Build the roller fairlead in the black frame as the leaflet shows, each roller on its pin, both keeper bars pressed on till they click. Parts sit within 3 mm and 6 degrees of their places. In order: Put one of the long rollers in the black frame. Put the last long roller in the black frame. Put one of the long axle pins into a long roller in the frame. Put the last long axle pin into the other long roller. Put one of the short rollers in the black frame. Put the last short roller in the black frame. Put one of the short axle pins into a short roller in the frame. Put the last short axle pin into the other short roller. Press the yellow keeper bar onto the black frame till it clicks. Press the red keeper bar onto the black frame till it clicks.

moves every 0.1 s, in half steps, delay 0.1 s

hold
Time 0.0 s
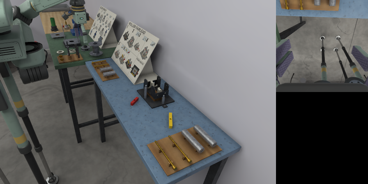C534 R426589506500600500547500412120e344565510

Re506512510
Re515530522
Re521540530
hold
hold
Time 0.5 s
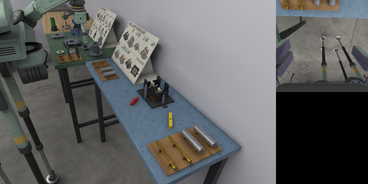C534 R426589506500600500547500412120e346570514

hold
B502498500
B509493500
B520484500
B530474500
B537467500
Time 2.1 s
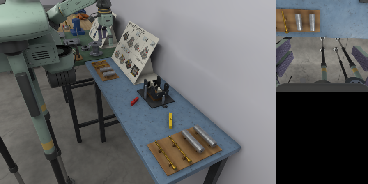C534 R462590498500600500545500411119e382569507

R578530423500536500460e580484525
R584532416500540500460e598488527
R586532415499540498460e612502529
R588532413499538498460
R588534413499538498466
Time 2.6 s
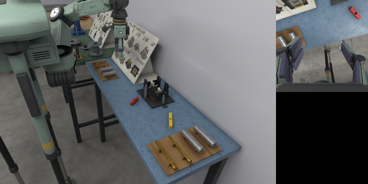C534 R482598478499600500513501401078e404564512

R588534413500538498500
R586532415500538498500e621494488
R586532415499538498500e619494477
R588534413498536500500e628514475
R586534415499534498500
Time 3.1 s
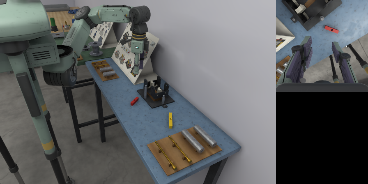C534 R506607455499600501478500402044e437562511

R589534411499536498500
R588534413499536498500
R590534414499536498500e609518439
R590534414500534498500e600518433
R588532415500534498500e593522427
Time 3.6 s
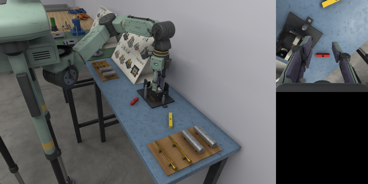C534 R529616432499600500448499415044e470568498

R588534413499534498500e588528422
R588534413499534498500e581530418
R588534415499532498500e574530412
R588534415499532498500e568530404
R586534415500532498500e559532398
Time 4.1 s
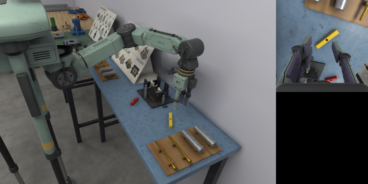C534 R552625409499600500424499435044e493574476

R580532421501530496500e549530399
R566528436499524496500e536526416
R546518458499516498500e522516440
R523510481
R508504494
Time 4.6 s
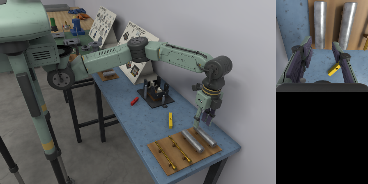C534 R570632391499600500411499455044e505581452

hold
hold
hold
hold
R502498500
R504498501
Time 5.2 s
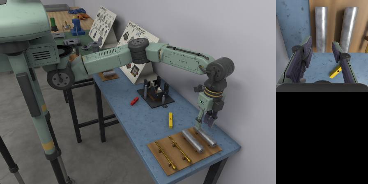C534 R571633390500600500411500455044e505582451

hold
hold
hold
R506520483
R514540469
R511550472502502500500
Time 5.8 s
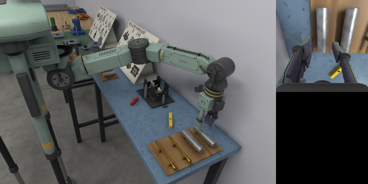C534 R572633389500600500411500455044e506583450

R504544491502502500474
R502526500
R500510500
hold
R500500500
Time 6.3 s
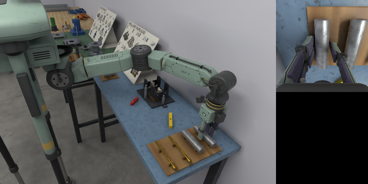C534 R574643385500600501410500456032e507588446

hold
hold
hold
hold
R500478502
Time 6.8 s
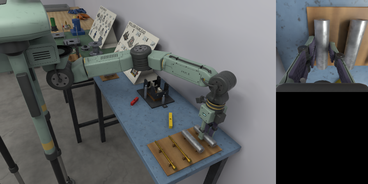C534 R574643385500600501410500456027e507588446

R498458508e495476503
R489442534498500500500e488464532
R476438568497500503500e480466563
R464442592e472470586
R453448602499500506500e463474594
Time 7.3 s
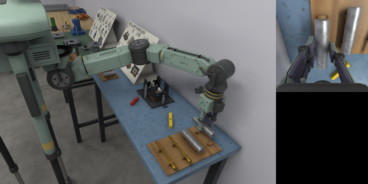C534 R571633392499600500410499456027e505582453

R445450601499500506500e455476596
R441450600499500506500e449476592
R436452597499500506500e445476587
R430456596499500506500e437480585
R424462596499500506500e431484583
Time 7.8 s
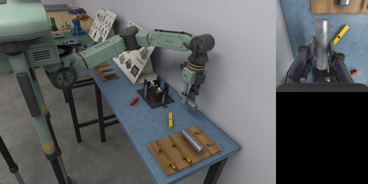C534 R557620419496600498410495456027e492576478

R422470596499500506500e425490582
R420484595e419498580
R420496595501500504500e417506576
R422510594499500504500e414514571
R428518587499500504500e416520563
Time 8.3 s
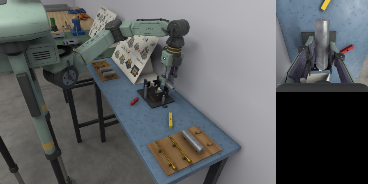C534 R537615444493600497411492456027e472574500

R443520568e435520545
R461516548e453514529
R481508524e478506513
Re493502504
hold
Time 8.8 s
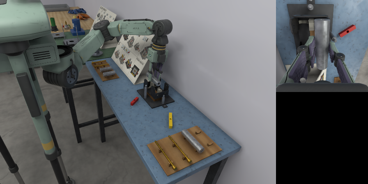C534 R524619459491600496411491456027e456578511

hold
R500512500e494492500
R500528502e487484501
R498540501e489494503
R498542500498500500500e495510505
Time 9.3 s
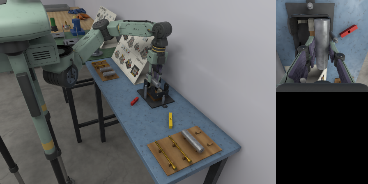C534 R524623460491600497411490456027e455577511

R500544500e499520506
R500542500e503522505
R500534500e501516504
R500522500e500506502
Re502506500
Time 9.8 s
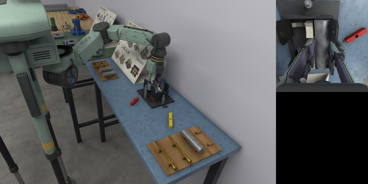C534 R524635460491600496411490456027e454581512

R500500500
hold
hold
R500500500500500500510
R500500500500500500505
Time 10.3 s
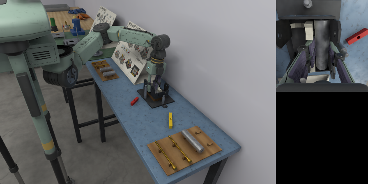C534 R524636460491600496411490456027e454582513

hold
hold
hold
hold
R502472500
R504442501e502470490
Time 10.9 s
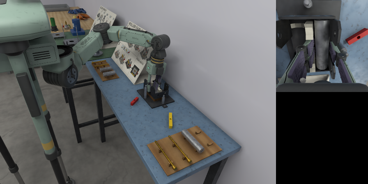C534 R524636460491599496411490456033e454582513

R506420500e504456485
R511418490e511456480
R525436453503500497500e537462468
R539458413503500495512e563468454
R547484390503500497500e577476443
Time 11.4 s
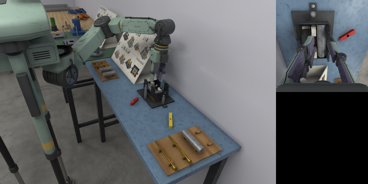C534 R528617453493600497411492456033e458573508

R548504386501500496500e580486438
R548518384501500496500e579494434
R547524388501500494500e576500431
R548530384e575506424
R548534386501500496500e572510419
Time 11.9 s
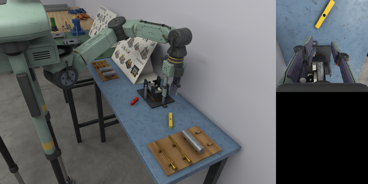C534 R541620423496600499410496456043e479569491

R547538390501498496500e567514416
R545540390501498494500e561520415
R542542391e556524411
R540542399499500496500e547522413
R534534418
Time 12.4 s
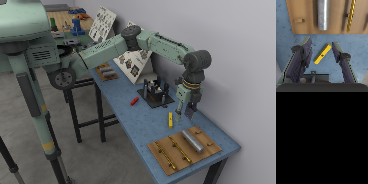C534 R553630393498600500411498455045e497573467

R523524444499500496500
R511514472
hold
hold
hold
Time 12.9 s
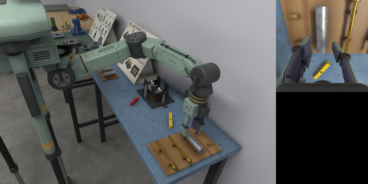C534 R557634383500600500411500455045e503577455

R508514484
R517528467
R515540473
R507538489500500500474e507514489
R500524500
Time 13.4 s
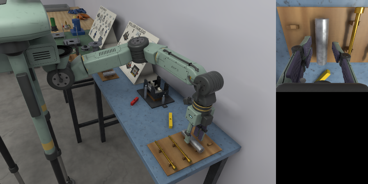C534 R559640378500600500411500455045e505580451

hold
R500502500
hold
hold
hold
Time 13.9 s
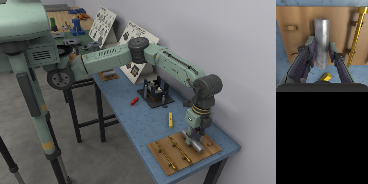C534 R559642378500600500411500455028e505581451

hold
R500478500500494500500
R499456506500484500500
R491440527500456500500e484464521
R484438554500428500500e474452543
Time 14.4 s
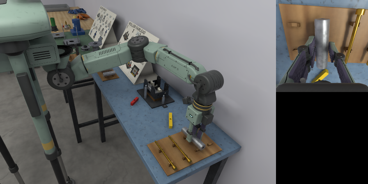C534 R559637379500600500415500447028e505579451

R479444575500410500500e469466564
R476452587500404500500e466480576
R473458596500402500500e463490581
R470460602500398500500e456490584
R470464602500398502500e450480576
